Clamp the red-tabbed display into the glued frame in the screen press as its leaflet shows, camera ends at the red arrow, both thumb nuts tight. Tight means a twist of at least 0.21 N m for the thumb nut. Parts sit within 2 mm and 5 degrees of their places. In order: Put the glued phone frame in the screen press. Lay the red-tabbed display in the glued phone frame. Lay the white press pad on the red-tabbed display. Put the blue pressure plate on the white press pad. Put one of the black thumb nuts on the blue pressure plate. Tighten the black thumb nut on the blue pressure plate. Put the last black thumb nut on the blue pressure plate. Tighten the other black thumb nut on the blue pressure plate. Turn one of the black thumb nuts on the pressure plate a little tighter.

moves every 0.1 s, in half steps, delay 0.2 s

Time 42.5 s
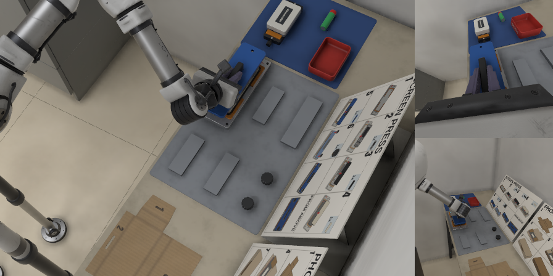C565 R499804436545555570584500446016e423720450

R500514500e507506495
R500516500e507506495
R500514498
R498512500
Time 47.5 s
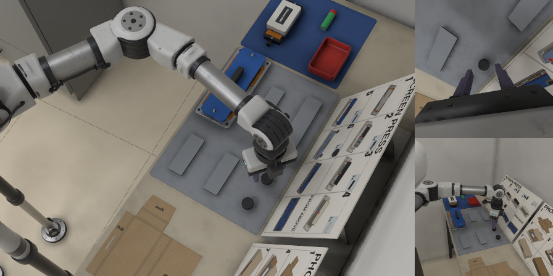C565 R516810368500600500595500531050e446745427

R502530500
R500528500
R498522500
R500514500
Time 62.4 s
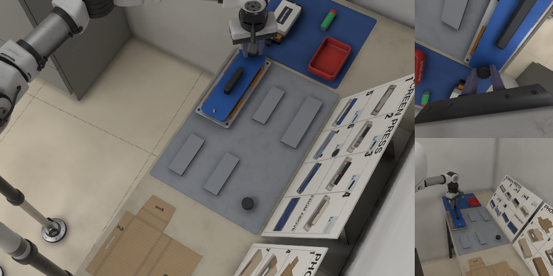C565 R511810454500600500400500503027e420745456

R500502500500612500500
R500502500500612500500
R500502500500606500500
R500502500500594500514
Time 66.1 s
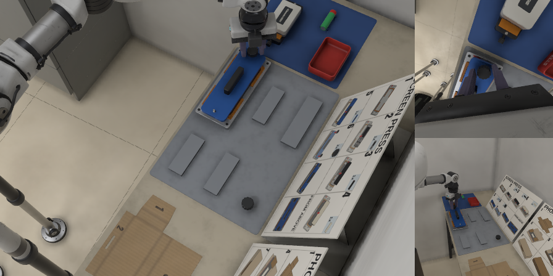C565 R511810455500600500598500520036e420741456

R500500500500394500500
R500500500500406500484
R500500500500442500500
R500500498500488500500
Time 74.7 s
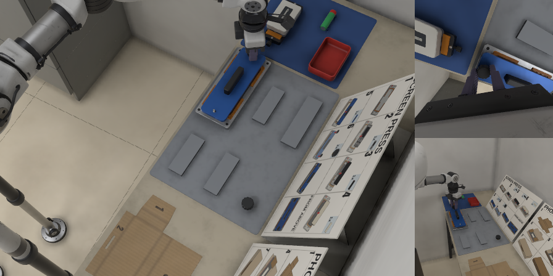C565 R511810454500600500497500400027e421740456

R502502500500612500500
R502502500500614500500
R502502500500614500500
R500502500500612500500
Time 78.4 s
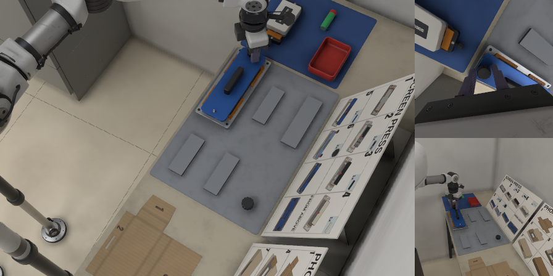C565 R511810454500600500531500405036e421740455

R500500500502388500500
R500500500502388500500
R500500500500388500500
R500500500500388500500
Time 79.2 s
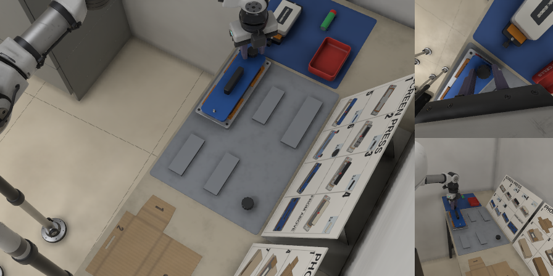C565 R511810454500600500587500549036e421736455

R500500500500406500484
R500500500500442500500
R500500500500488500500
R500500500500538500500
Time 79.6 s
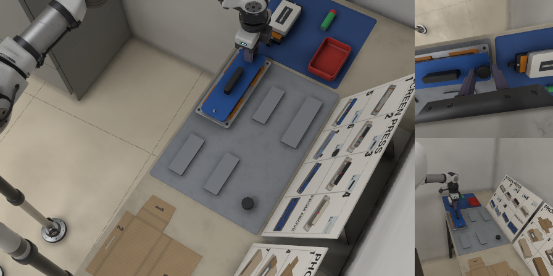C565 R511810454500600500542500591036e422734454

R500500500500576500500
R500500500500600500500
R500500500500610500500
R500500500500612500490
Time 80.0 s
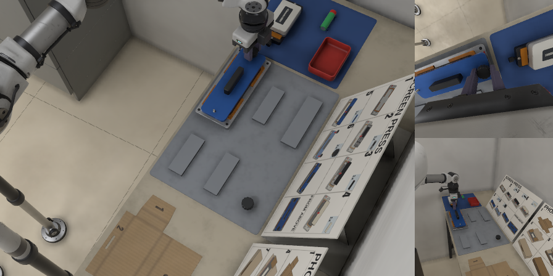C565 R511810454500600500570500571027e422735454

R500500502500612500500
R500500502500612500500
R500500500500612500500
R502500500500612500500
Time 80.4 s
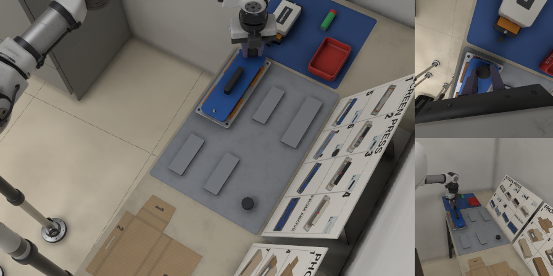C565 R511810454500600500600500496027e421737455

R502500500500612500500
R502500500500612500500
R502500500500612500500
R502500500500612500500
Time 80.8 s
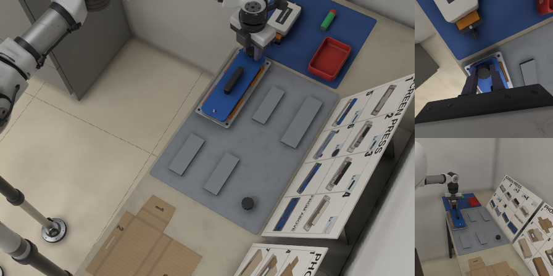C565 R511810454500600500564500423027e421738455

R502500500500612500500
R502500500500612500500
R502500500500612500500
R502500500500612500500
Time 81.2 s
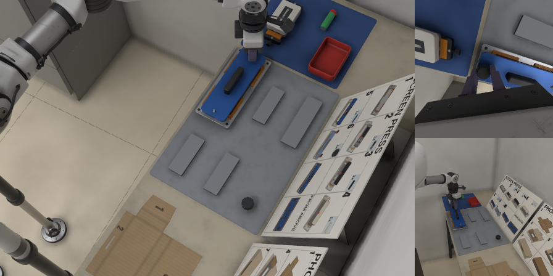C565 R511810454500600500486500401027e421740455

R502500500500614500500
R502500500500614500500
R502500498500612500500
R500500498500612500500
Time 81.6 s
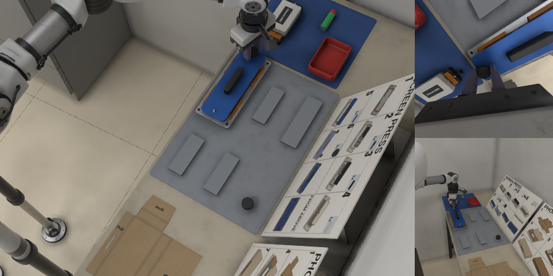C565 R511811455500600500417500444027e421741456

R500500498500612500500
R500500500500612500500
R500500500500612500500
R500500500500612500500
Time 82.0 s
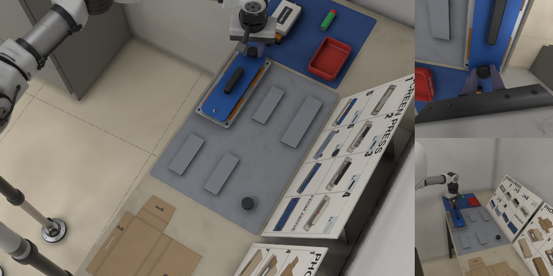C565 R511811455500600500406500533027e420742456

R500500500500612500500
R500500500500606500500
R500500500500594500515
R500500500500558500509
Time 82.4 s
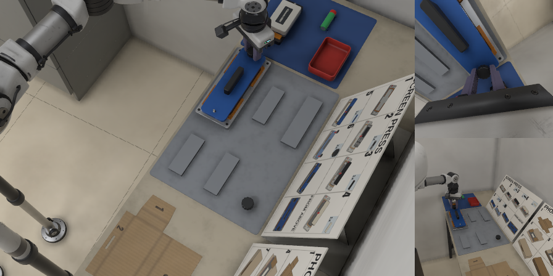C565 R511811455500600500451500587027e420742456

hold
hold
hold
hold
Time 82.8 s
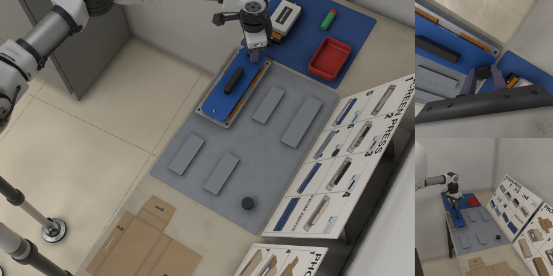C565 R511811455500600500484500599037e420743456

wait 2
R500500500500482500500
R500500500500458500500
R500500500500428500500
R500500500500402500500
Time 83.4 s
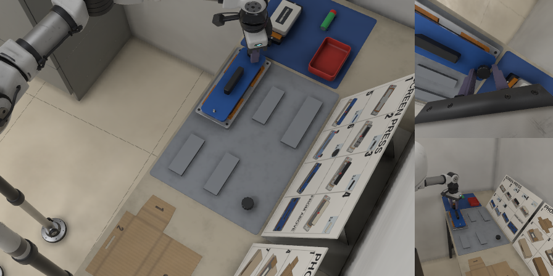C565 R511811455500600500479500598036e420743456

R500500498500390500500
R500500498500388500500
R500500500500388500500
R500500502500388500500
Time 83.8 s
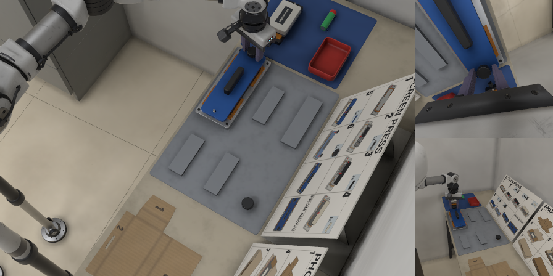C565 R511811454500600500423500564036e420742456

R500500500500388500500
R500500500500388500500
R500500500500388500500
R500500500500388500500
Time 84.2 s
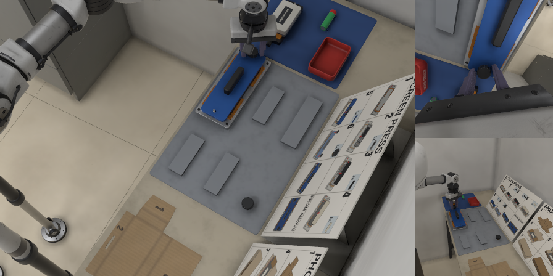C565 R511811454500600500401500487036e421741455

R500500500500388500500
R500500500500392500500
R500500500500416500500
R500500500500444500484
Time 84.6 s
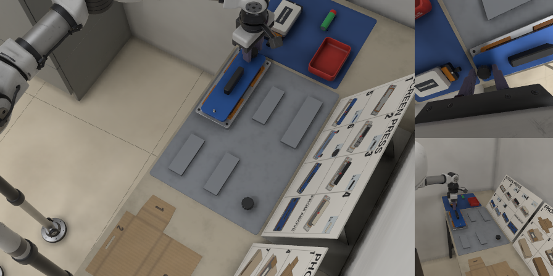C565 R511811454499600500443500418036e421740455

R500500500500472498500
R500500500500494498500
R500500500500518500500
R500500500500542500500
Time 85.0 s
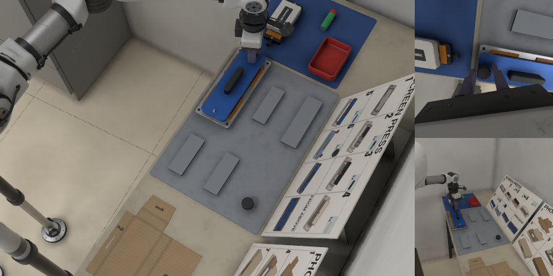C565 R511811454500600500486500401028e421739455

R500500500500572500500
R500500500500598500500
R500500500500610500490
R500500500500612500500
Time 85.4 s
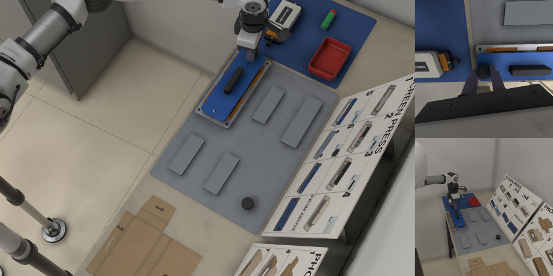C565 R511811454500600500457500410027e421740455

R500500502500612500500
R500500502500612500500
R500500502500612500500
R500500500500612500500
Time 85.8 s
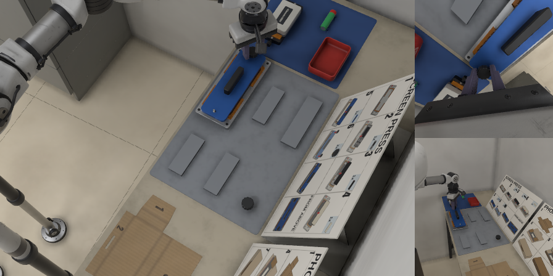C565 R511811454500600500404500470027e421741456

R502500500500612500500
R502500500500612500500
R502500500500612500500
R502500500500608500500
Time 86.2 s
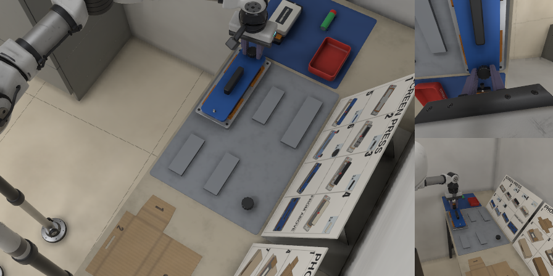C565 R511811454500600500414500551027e420742456

R502500500500584500500
R502500500500556500515
R502500500500530500509
hold
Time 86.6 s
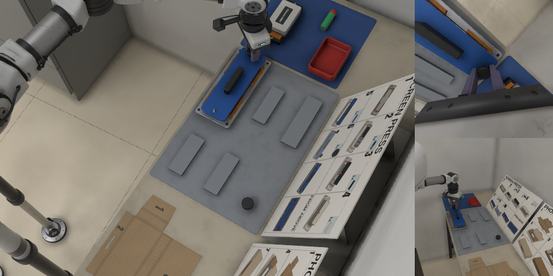C565 R511811454500600500471500596027e420743456

hold
Re495522503
Re495522503
Re495518503
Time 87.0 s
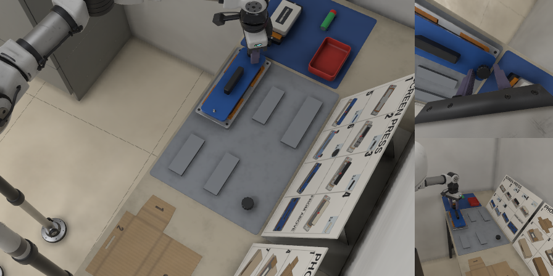C565 R511811455500600500484500599036e421743456

Re497514503
hold
hold
hold
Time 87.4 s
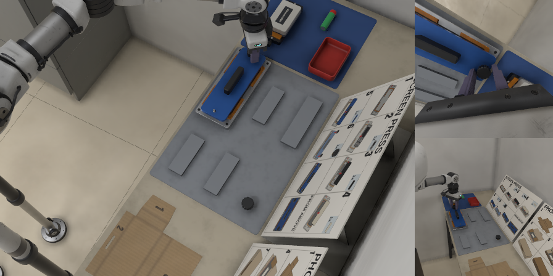C565 R511811454500600500484500599036e420745456

R500490500500498500500
R500476498500494500500
R498458489500488500500
R498450473500482500514
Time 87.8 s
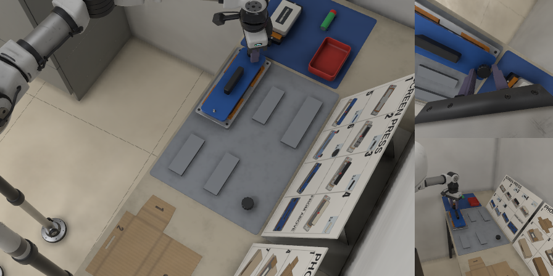C565 R511809454500600500483500599036e420744456

R497456440500476500500e496486501
R494472408500472500500e502494498
R494488394500470500500e505492495
R494496390500470502500
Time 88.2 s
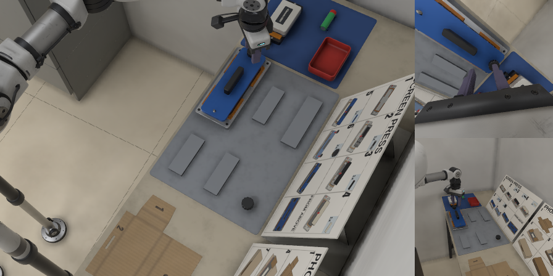C565 R510799442500600500466500594050e420740456

R494500390500470502500
R492500390498470500500
R492500390498472500500
R492500390500472500500
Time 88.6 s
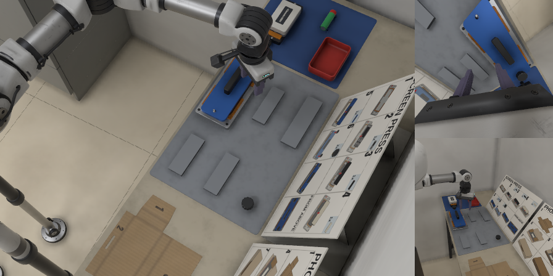C565 R508799419500600500446500584050e424739453

R495500388500472500500
R495500388498472500500
R492500390498472502500
R492500390500470502500
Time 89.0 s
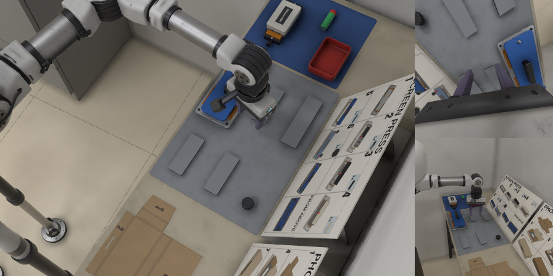C565 R507799395501600500429500571050e432738446

R494500390500470500500
R494502390500472500500
R494508392500470500500
R493516396500470500500
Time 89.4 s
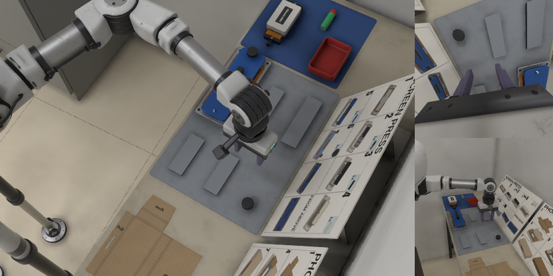C565 R505799374500600500417500556050e439737438

R495532423500472500500e529520453
R497544452498476500500e516528473
R499540479498484500500e507524489
R499528494500492500500e502518498
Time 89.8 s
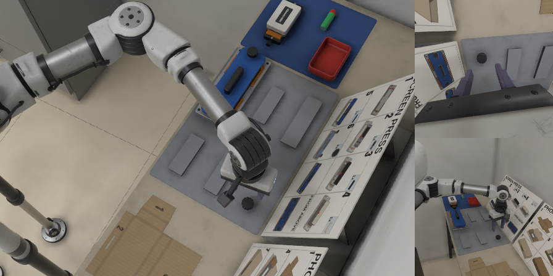C565 R504804355500600501407499537050e447739426

R500514500
hold
hold
R500500500
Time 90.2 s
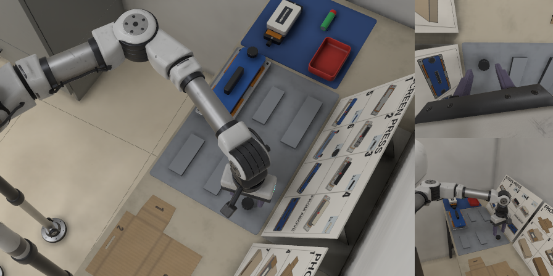C565 R504809353500600500405500532050e448743424

hold
R500504500
R500510500
R500520500
R500526500500502498500
R500530500
